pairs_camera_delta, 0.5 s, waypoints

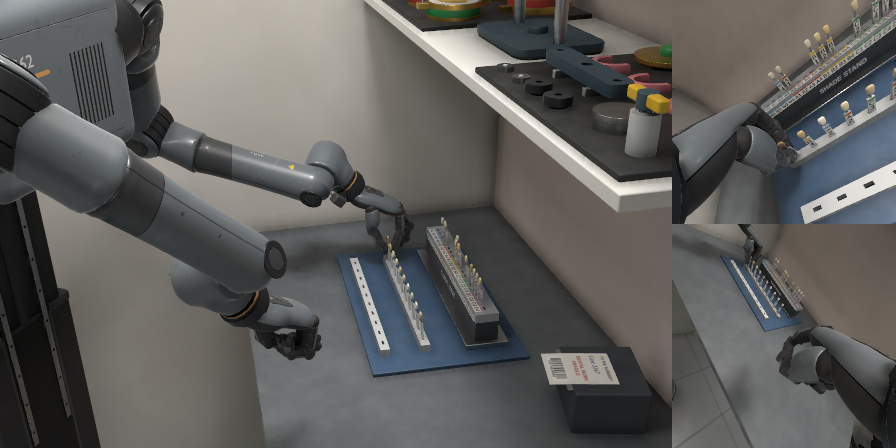R -70 194 1078, 4 90 44, 78 -30 54, 0, tips 36 77 95, 30 110 121, 6 41 65, -13 37 59. L 105 42 1610, 11 89 45, -98 18 -12, 8, tips 23 -40 123, 24 -54 123, 6 -76 125, -15 -76 121. Base. Camera 804, -4 -90 -44

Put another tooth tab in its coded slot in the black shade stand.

R: position x=+0 y=+0 z=+0 index index_x=+0 index_y=+0 index_z=+0 middle middle_x=+0 middle_y=+0 middle_z=+0 ring ring_x=+0 ring_y=+0 ring_z=+0 | L: position x=-2 y=-37 z=-18 grip=-8 thumb thumb_x=+2 thumb_y=-16 thumb_z=-7 index index_x=-1 index_y=+13 index_z=-6 middle middle_x=+0 middle_y=+0 middle_z=+0 ring ring_x=+0 ring_y=+0 ring_z=+0
